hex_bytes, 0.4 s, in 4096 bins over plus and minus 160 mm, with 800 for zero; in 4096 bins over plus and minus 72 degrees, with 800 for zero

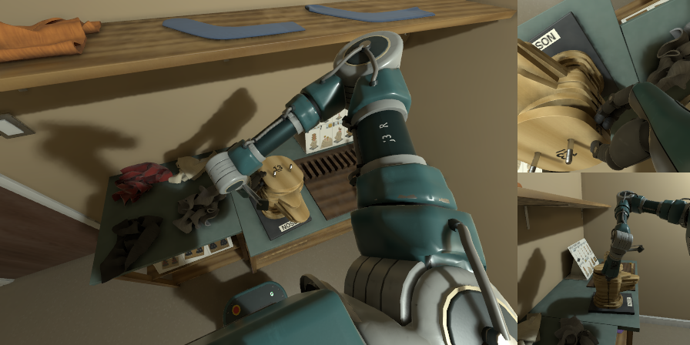R 8 479 329, 57 42 71, -41 89 -20, 21, tips 14 29 124, 24 64 125, 7 65 125, -10 42 58, -22 41 53. Base. Head -20 53. Camera 718, 0 80 60, 100 0 0

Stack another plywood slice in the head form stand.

7FB8437E577681C7FACEA80C80E7FC8008008008017E88008018068618097F0839800800800800800
